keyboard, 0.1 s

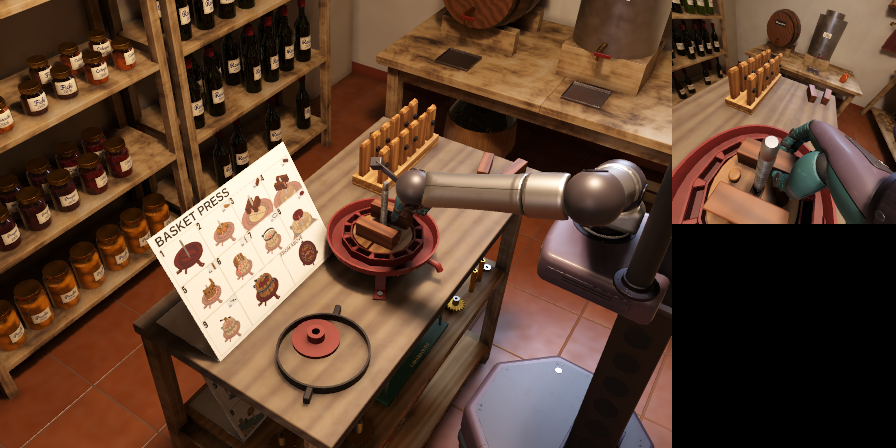R 148 998 1209, -30 93 22, 57 -1 82, 24, tips 16 29 124, 23 68 126, 7 69 125, -10 43 56, -22 42 51. Base. Camera 1119, 0 65 76, 100 0 0

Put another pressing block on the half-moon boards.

> f3 s2 x15
